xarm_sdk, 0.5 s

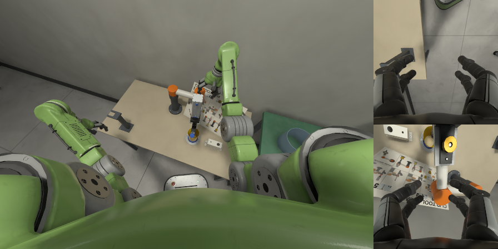R 580 -163 1102, 6 20 -98, 25 95 21, 56, tips 18 -36 146, 18 36 146, -18 36 146, -18 -36 146. L 393 469 1019, 0 -1 -100, -89 45 0, 88, tips 19 52 146, 18 -52 147, -18 -52 147, -18 52 147. Base. Camera 97 -4 1667, 45 -4 -89, -9 -100 0
right.set_servo_cartesian([580.2, -163.1, 1102.4, 168.0, 0.1, 165.3])
right.set_gripper_position(376)
right.move_thumb(18.4, -35.8, 146.2)
right.move_index(18.4, 35.9, 146.2)
right.move_middle(-18.4, 35.8, 146.2)
right.move_ring(-18.4, -35.9, 146.3)
left.set_servo_cartesian([393.3, 468.5, 1019.0, -179.9, -0.3, -116.5])
left.set_gripper_position(593)
left.move_thumb(18.6, 52.0, 146.5)
left.move_index(18.4, -52.0, 146.6)
left.move_middle(-18.4, -51.7, 146.6)
left.move_ring(-18.4, 52.1, 146.9)
base.move(0.0, 0.0, 0.0)

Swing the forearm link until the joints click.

right.set_servo_cartesian([573.9, -223.7, 1146.5, 168.1, 0.0, 165.3])
right.move_thumb(18.4, -36.0, 146.4)
right.move_index(18.4, 35.7, 146.4)
right.move_middle(-18.4, 35.5, 146.3)
right.move_ring(-18.4, -35.7, 146.3)
left.set_servo_cartesian([393.2, 468.1, 1019.3, -179.9, -0.3, -116.5])
left.move_thumb(18.5, 52.2, 146.5)
left.move_index(18.4, -51.8, 146.5)
left.move_middle(-18.4, -52.0, 146.6)
left.move_ring(-18.4, 52.3, 146.8)
